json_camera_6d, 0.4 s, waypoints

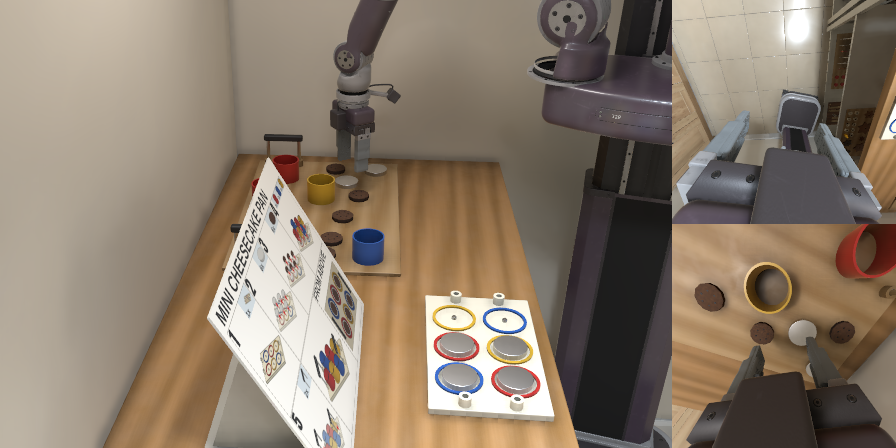R 35 -135 1634, 0 88 47, -49 -41 77, 61. L 658 51 968, 0 88 47, -95 -15 28, 94. Base. Camera 1594, 0 -88 -47
{"right": {"position": [0.035, -0.135, 1.634], "rotation": [-0.872, 0.229, -0.433, -0.490, -0.408, 0.771], "gripper": 0.061}, "left": {"position": [0.658, 0.051, 0.968], "rotation": [-0.320, 0.449, -0.834, -0.947, -0.155, 0.281], "gripper": 0.094}, "base": [0.000, 0.000, 0.000]}

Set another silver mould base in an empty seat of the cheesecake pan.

{"right": {"position": [0.022, -0.143, 1.667], "rotation": [-0.872, 0.231, -0.432, -0.490, -0.418, 0.765], "gripper": 0.061}, "left": {"position": [0.658, 0.051, 0.967], "rotation": [-0.320, 0.448, -0.835, -0.947, -0.155, 0.280], "gripper": 0.094}, "base": [0.000, 0.000, 0.000]}
